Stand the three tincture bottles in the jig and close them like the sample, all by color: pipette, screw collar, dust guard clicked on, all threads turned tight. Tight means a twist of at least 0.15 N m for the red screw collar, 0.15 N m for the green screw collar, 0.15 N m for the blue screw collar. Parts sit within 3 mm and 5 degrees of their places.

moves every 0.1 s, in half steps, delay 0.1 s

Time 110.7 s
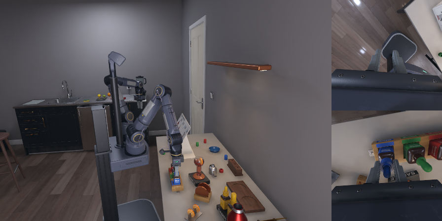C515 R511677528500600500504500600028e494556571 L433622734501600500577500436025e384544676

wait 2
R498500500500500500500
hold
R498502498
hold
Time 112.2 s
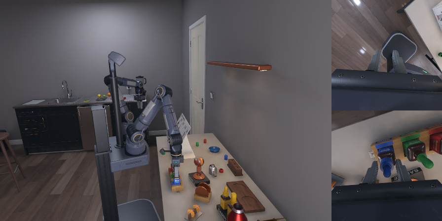C515 R511678528500600500509500600039e494556572 L433622734501600500577500436025e384544676

R498498500500416500500
R498498500500400500500
R498500500500396500500
R498500500500394500500
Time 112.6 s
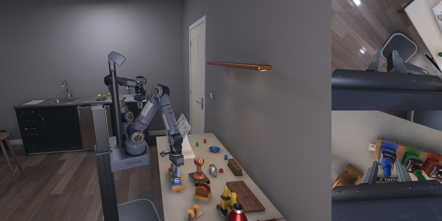C515 R511678528500600500440500580039e489553564 L433622734501600500577500436025e384544676

R498498500500398500500
R498498500500398500500
R498498500500396500500
R498498500500398500500
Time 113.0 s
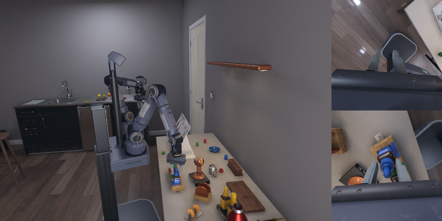C515 R511677528500600500401500513039e483551557 L433622734501600500577500436025e384544676

R500500500500398500500
R498500502500398500500
R498498500500396500500
R498498500500396500500
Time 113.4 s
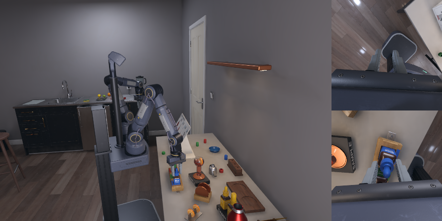C515 R511677528500600500415500447039e480551552 L433622734501600500577500436025e384544676

R500498500500396500500
R500500500500396500500
R498500500500398500500
R498498500500396500500
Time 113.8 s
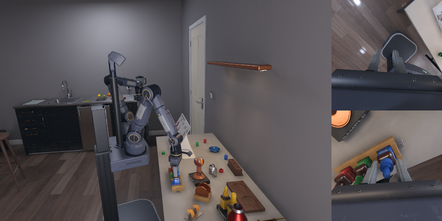C515 R511678528500600500479500402039e477551548 L433622734501600500577500436025e384544676

R498498502500398500500
R498500500500412500500
R498500500500430500500
R500498500500460500500
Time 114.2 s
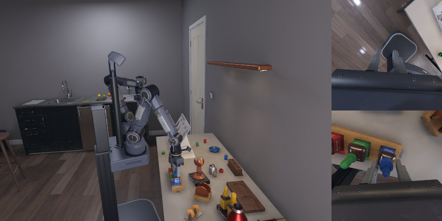C515 R511677528500600500547500412039e475551545 L433622734501600500577500436025e384544676

hold
hold
R498500502500500500461
hold
hold
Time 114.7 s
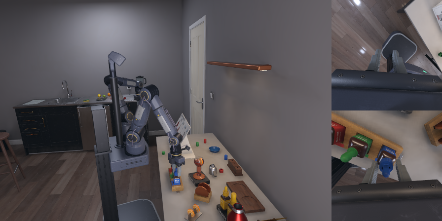C515 R511677528500600500557500418039e474551544 L433622734501600500577500436025e384544676

hold
hold
hold
R500498500500508500500
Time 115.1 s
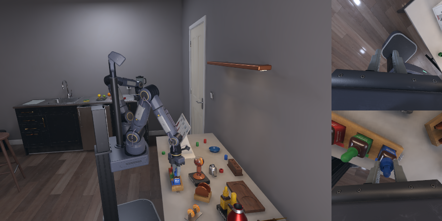C515 R511677528500600500557500418027e474551544 L433622734501600500577500436025e384544676

R500498500500546500500
R500500500500586500500
R500500500500602498500
R500500500500604498500
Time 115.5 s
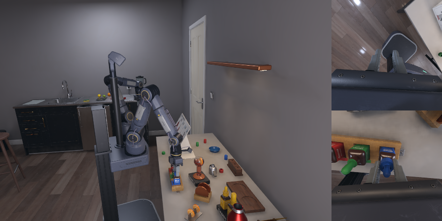C515 R511678528500600500507500400027e476551546 L433622734501600500577500436025e384544676

R500500500500604500500
R500500500500608500500
R500500500500606498500
R500500500500604498500
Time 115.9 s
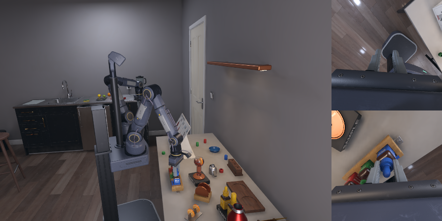C515 R511678528500600500441500419027e478551549 L433622734501600500577500436025e384544676

R500500498500606500500
R500500498500604500500
R498500500498604498500e520502529
R498500500498606498500
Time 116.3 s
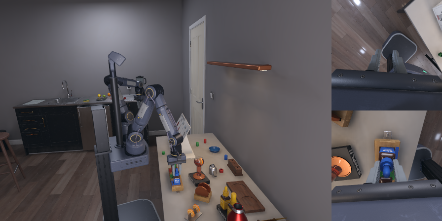C515 R511678528500600500400500497027e482551555 L433622734501600500577500436025e384543676

R500500500500606500500
R500500498500604500500
R500500498498606500500
R498500500498602500500
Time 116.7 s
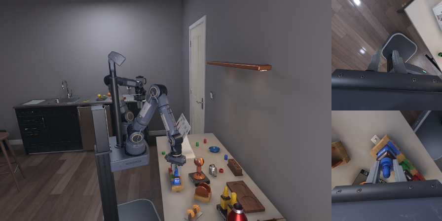C515 R511678528500600500429499571027e488553562 L433622734501600500577500436025e384543676

R498500498498588500500
R500500498500574500500
R500500498500546500500
hold
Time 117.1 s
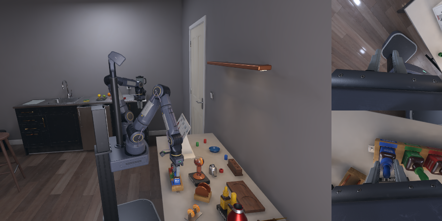C515 R511678528500600500473500596028e492555568 L433622734501600500577500436025e384543676

hold
R498500498500518500500
R498500500500532500500
R498500500500522500500
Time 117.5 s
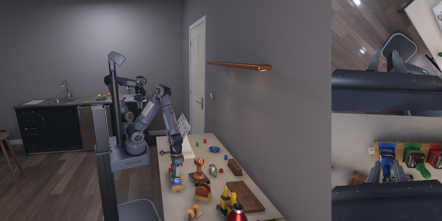C515 R511678528500600500486500599028e493555569 L433622734501600500577500436025e384543676

R498500498500510500500
hold
hold
R498500500500504500512
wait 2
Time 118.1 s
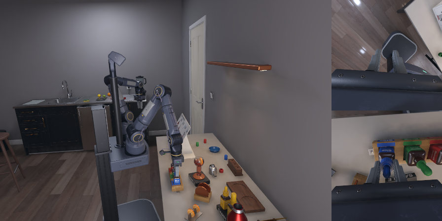C515 R511678528500600500489500599027e493555569 L433622734501600500577500436025e384543676

hold
hold
hold
R498490500
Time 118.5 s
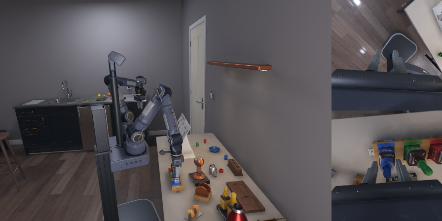C515 R511678528500600500490500600039e493555569 L433622734501600500577500436025e384543676

R498476500
R498454500
R498434500
R507426504500486500500
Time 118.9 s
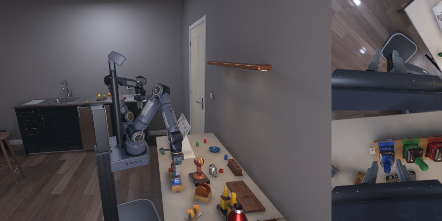C515 R511672528500600500490500600039e489553572 L434622734501600500577500436025e384543676

R522426513500462500500
R544436522500444500503
R567450533500432500500
R583464540500426500500
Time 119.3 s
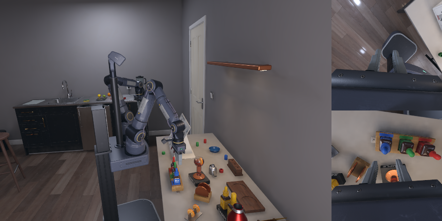C515 R516657530500600500466500594039e479547576 L433622734501600500577500436025e384543676

R591472544500424500500
R591480544500426500500
R589486544500428500500
R591488544500426498500
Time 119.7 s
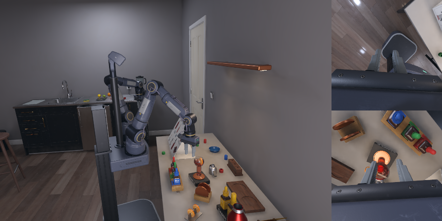C515 R535651540500600500421500561042e482548577 L433622734501600500577500436025e384543676

R591492544500426498500
R591496544500426500500
R591502544500428500500
R589510544500428498500
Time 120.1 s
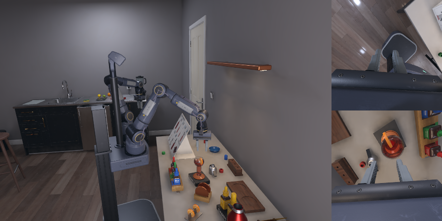C515 R556649550500600499400500509042e492555578 L433622734501600500577499436025e384543676

R585520543500428498500
R581534540500426498500
R578550537500426500500
R569564533500426500500
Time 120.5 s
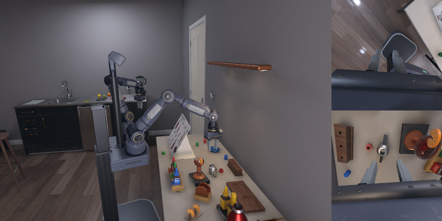C515 R578655560500600500414500448042e509570578 L433622734501600500577499436025e384543676

R554576526502428498500
R541586519502428498500
R530594513500426498500
R517588508498434498500e529558500
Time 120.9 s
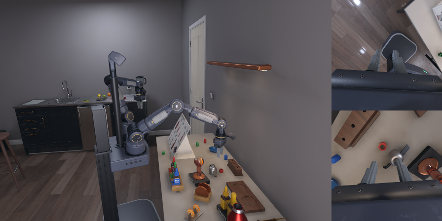C515 R588671566499600500449500414042e517582577 L433622734501600500577499436025e384543676

R507574506500444498500e520546500
R502554502500460498500
R500534500500480498500
R497520497500492500500
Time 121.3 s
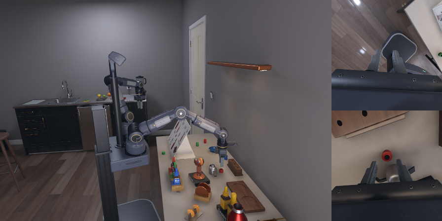C515 R591687567500600500489500401042e522592576 L434622734501600500577500436025e384544676

R498506500
hold
hold
hold
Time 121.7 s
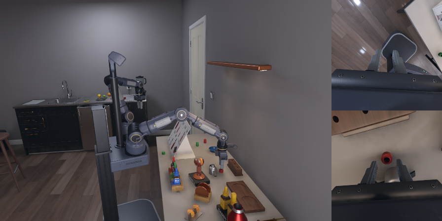C515 R591690567500600500492500400042e523594576 L433622734501600500577500436025e384544676

hold
hold
R498496500
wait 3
R500510500500498500500
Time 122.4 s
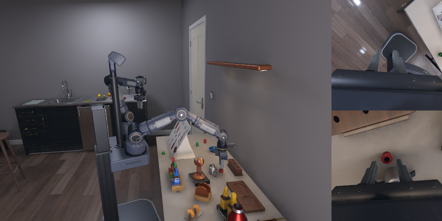C515 R591690567500600500492500400042e523594576 L433622734501600500577500436025e384544676

R500524498
R498534498
R498536500
R498530500
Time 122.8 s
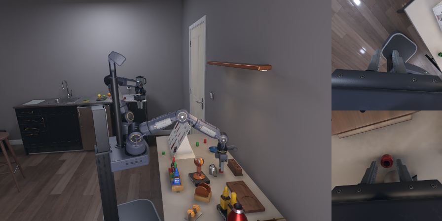C515 R591697567500600500493500400042e524598575 L434622734501600500577500436025e384544676

R498520500
hold
hold
R498498500500500500460
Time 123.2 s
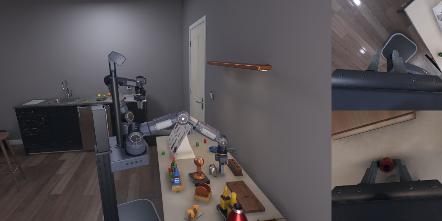C515 R591700567500600500493500400042e525600575 L433622734501600500577500436025e384544676

R498498500500500500460
R498498500500500500460
hold
R498498500500500500466
hold
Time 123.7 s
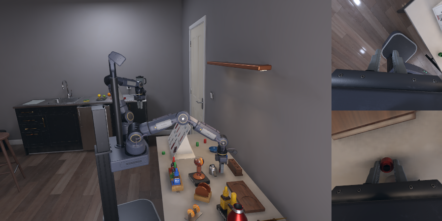C515 R591700567500600500493500400028e525600575 L433622734501600500577500436025e384544676

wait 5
R500482500500494500500
R498460500500486500500
R498428500500464498500
R494406499500442498500
